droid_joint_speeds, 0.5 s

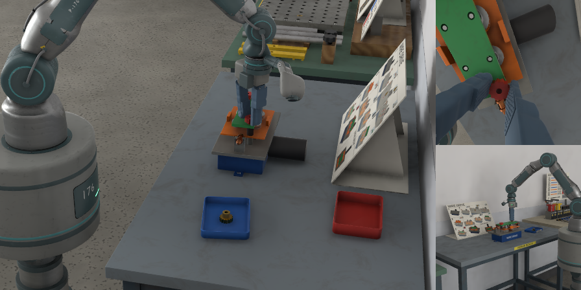R joints -21 31 101 0 48 146, 546 194 145, 0 0 -100, 82 -58 0, 26. Torso joints 208. Base. Camera 867 -1450 941, -22 86 -46, 97 25 2

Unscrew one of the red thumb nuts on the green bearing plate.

[-0.04, 0.03, -0.05, -0.01, 0.04, -2.18, 1.00, 0.000, 0.000, 0.000, 0.000]
